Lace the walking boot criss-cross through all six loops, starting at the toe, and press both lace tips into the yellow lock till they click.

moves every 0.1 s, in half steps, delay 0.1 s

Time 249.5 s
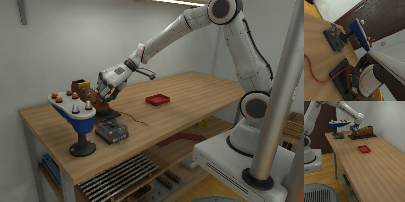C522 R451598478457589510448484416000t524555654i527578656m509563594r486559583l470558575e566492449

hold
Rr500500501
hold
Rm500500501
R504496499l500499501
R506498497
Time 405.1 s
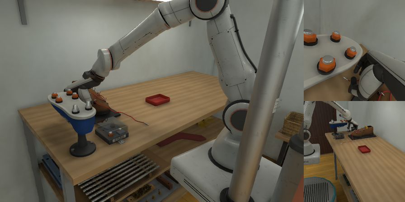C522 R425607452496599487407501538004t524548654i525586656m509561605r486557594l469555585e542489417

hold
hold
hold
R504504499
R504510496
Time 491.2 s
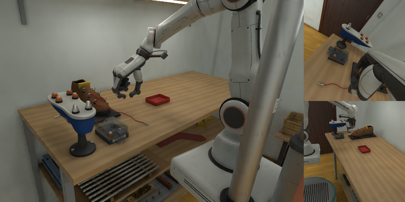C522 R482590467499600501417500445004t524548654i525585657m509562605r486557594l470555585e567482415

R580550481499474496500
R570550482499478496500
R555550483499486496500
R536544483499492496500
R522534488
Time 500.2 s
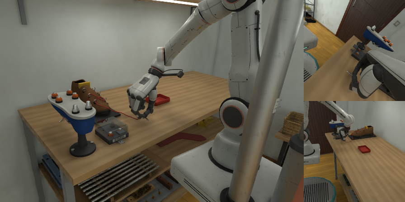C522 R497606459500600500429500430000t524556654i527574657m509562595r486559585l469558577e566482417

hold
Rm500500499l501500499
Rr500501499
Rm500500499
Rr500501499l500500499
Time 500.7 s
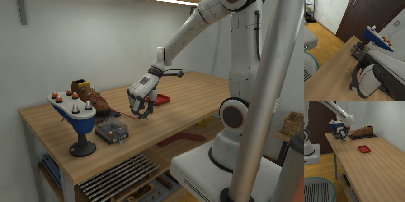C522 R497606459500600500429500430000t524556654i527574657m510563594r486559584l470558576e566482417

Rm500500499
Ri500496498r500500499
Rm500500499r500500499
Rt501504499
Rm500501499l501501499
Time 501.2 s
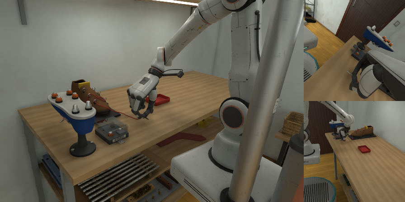C522 R497606459500600500429500430000t524556654i527573657m510563593r486560582l469558575e566482417

Rr500501499
hold
hold
hold
hold
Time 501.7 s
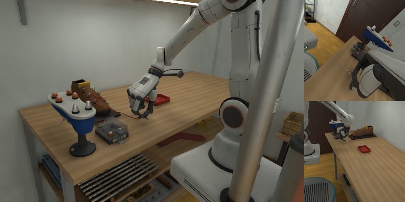C522 R497606459500600500429500430000t524556655i527573657m510564592r486560582l470559574e566482417

hold
hold
hold
hold
hold
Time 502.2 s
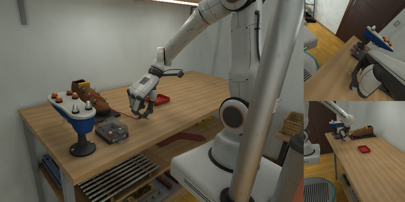C522 R497606459500600500429500430000t524556655i527573657m510564592r486560582l470559574e566482417

hold
hold
hold
hold
hold
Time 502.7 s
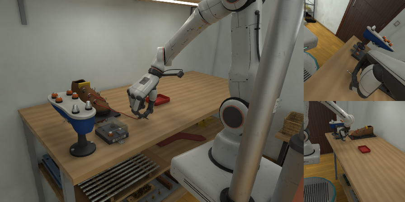C522 R497606459500600500429500430000t524556655i527573657m510564592r486560582l470559574e566482417

hold
hold
hold
hold
hold
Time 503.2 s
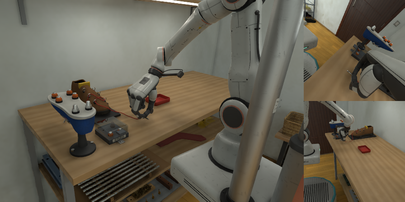C522 R497606459500600500429500430000t524556655i527573657m510564592r486560582l470559574e566482417

hold
hold
hold
hold
hold
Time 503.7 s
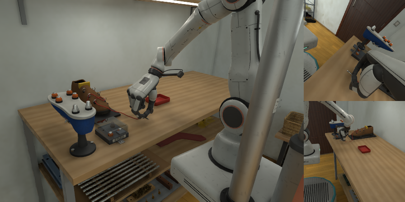C522 R497606459500600500429500430000t524556655i527573657m510564592r486560582l470559574e566482417

hold
hold
hold
hold
hold
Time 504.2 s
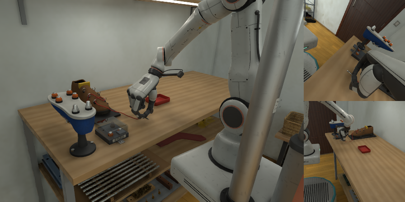C522 R497606459500600500429500430000t524556655i527573657m510564592r486560582l470559574e566482417

hold
hold
hold
hold
hold
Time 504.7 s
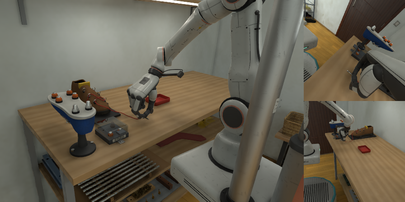C522 R497606459500600500429500430000t524556655i527573657m510564592r486560582l470559574e566482417

hold
hold
hold
hold
hold
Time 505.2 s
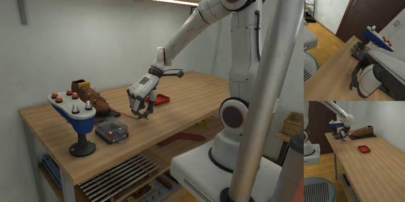C522 R497606459500600500429500430000t524556655i527573657m510564592r486560582l470559574e566482417

hold
hold
hold
hold
hold
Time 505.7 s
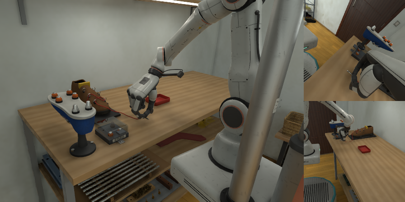C522 R497606459500600500429500430000t524556655i527573657m510564592r486560582l470559574e566482417

hold
hold
hold
hold
hold
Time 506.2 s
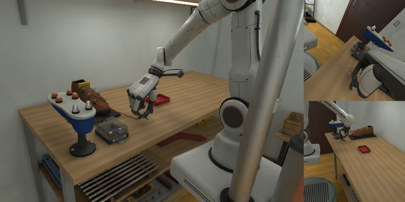C522 R497606459500600500429500430000t524556655i527573657m510564592r486560582l470559574e566482417

hold
hold
hold
hold
hold
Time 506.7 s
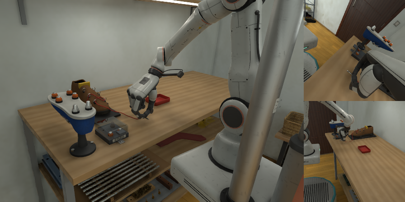C522 R497606459500600500429500430000t524556655i527573657m510564592r486560582l470559574e566482417

hold
hold
hold
hold
hold
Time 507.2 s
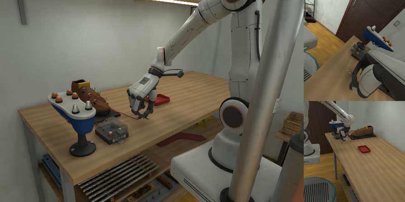C522 R497606459500600500429500430000t524556655i527573657m510564592r486560582l470559574e566482417

R493492501
R481482503
R464468508
R448458512499502501500
R439452513496504504500
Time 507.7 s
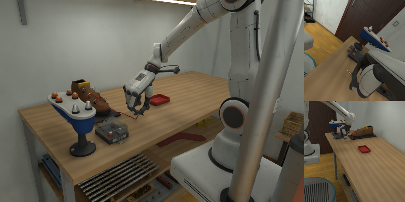C522 R489601460500600500428500430000t524556655i527573657m510564592r486560582l470559574e565482418

R431452514494504505500
R429456514495504507500
R426456513497504508500
R430460512497504508500
R430466515495504510500
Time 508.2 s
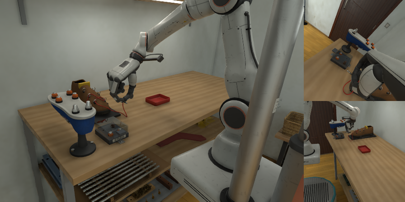C522 R469589464495600496426494433000t524556655i527573657m510564592r486560582l470559574e558485423

R428470516497504511500
R430472518498504510500
R432474521500504508500
R436478525499502511500
R442482534501502513500
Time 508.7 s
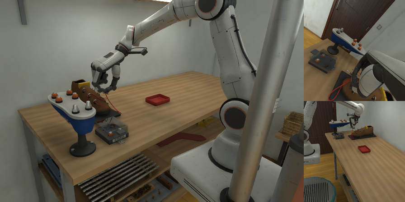C522 R449582470488599493425487435000t524556655i527573657m510564592r486560582l470559574e548490430

R446486541501504513500
R450490543501502513500
R452492546499502514500
R457494547499502514500
R461498549502500514500
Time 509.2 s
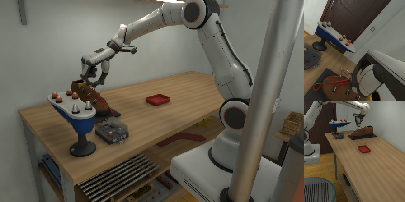C522 R434579482478597493426479437000t524556655i527573657m510564592r486560582l470559574e540498440

R464502546502500514500
R470504544499500514500
R475504541499500511500
R480504537501500510500
R486502526500500508500
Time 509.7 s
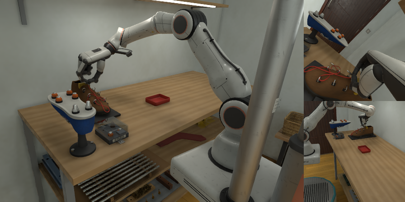C522 R424581493469595492429471436000t524556655i527573657m510564592r486560582l470559574e534508449

R492502515
R497500508
hold
hold
R503498497501502501500
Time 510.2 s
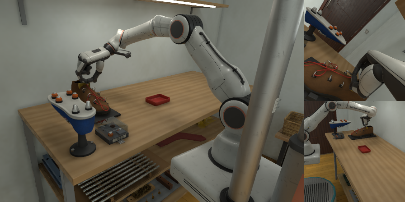C522 R423581495467594492429470436000t524556655i527573657m510564592r486560582l470559574e533510450

hold
hold
hold
hold
R503496500
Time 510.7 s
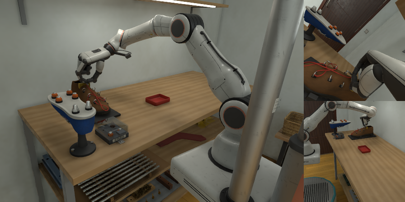C522 R423581495467594492429470437000t524556655i527573657m510564592r486560582l470559574e533509450

hold
hold
hold
hold
hold
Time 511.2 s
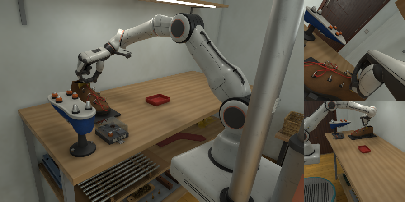C522 R423581495467594492429470437000t524556655i527573657m510564592r486560582l470559574e533509450

hold
hold
hold
hold
hold
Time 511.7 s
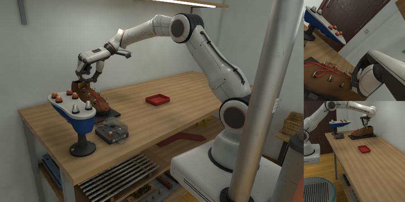C522 R423581495467594492429470437000t524556655i527573657m510564592r486560582l470559574e533509450

hold
hold
hold
hold
hold
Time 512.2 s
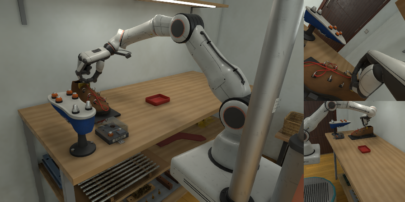C522 R423581495467594492429470437000t524556655i527573657m510564592r486560582l470559574e533509450

hold
hold
hold
hold
hold
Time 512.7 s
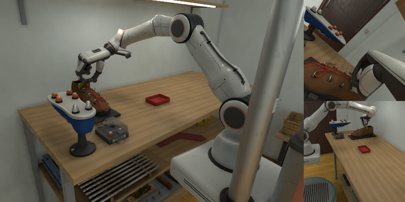C522 R423581495467594492429470437000t524556655i527573657m510564592r486560582l470559574e533509450

hold
hold
hold
hold
hold
